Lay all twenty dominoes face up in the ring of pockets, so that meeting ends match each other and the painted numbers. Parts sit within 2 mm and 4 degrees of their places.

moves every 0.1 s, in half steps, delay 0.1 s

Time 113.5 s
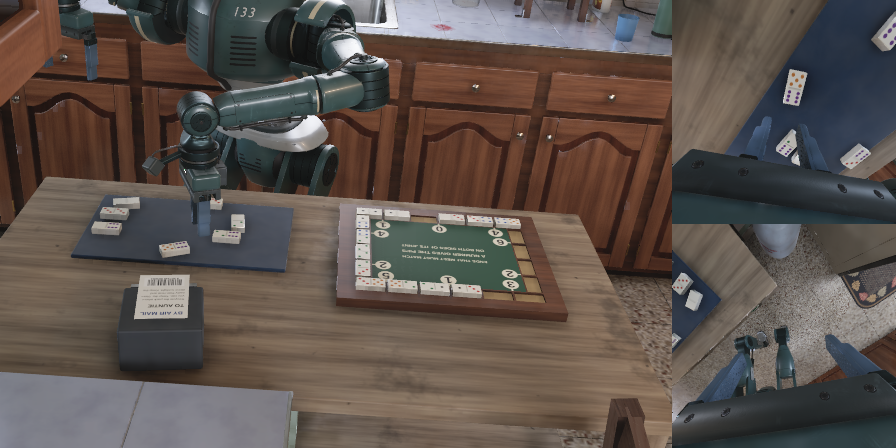C530 R372647648500600500412500548110e330604710 L446687561501600500462500593035e516623589

L465520488
L485512493498498500500
L498506498
hold
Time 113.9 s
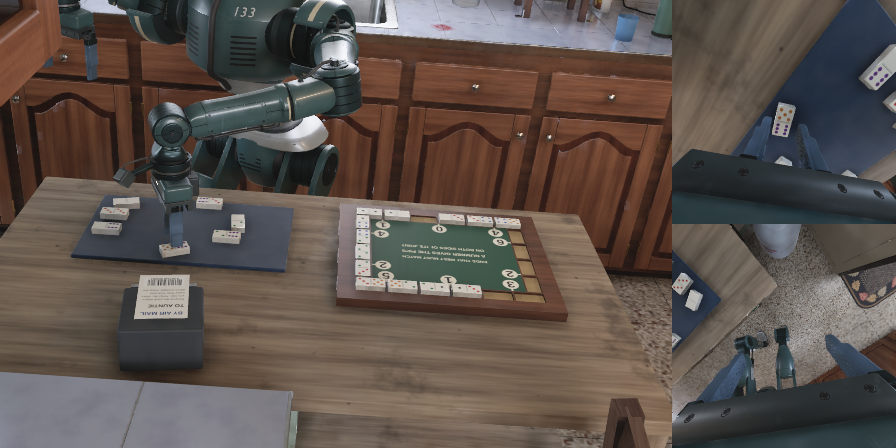C530 R372647648500600500412500548110e330604710 L437691558500600500460500592035e506625587

hold
hold
L502508500500502502500
L502514500
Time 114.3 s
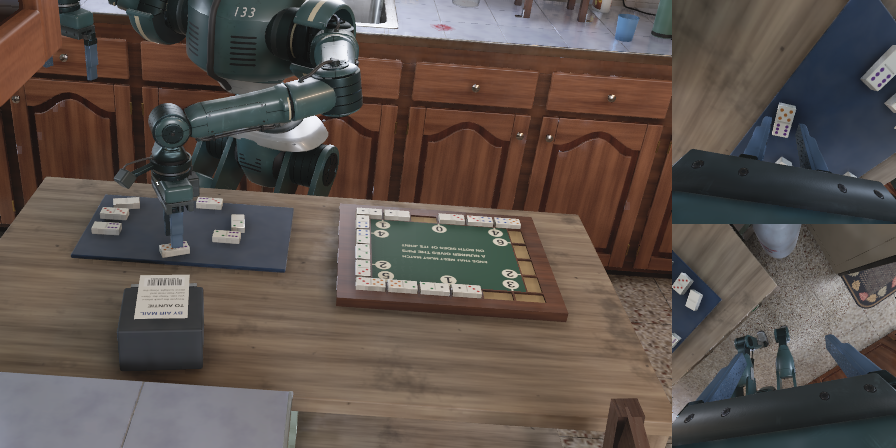C530 R372647648500600500412500548110e330604710 L437691558500600500460500592035e506625587

L502520498
L500518498
L500514500
L500508500500500500480
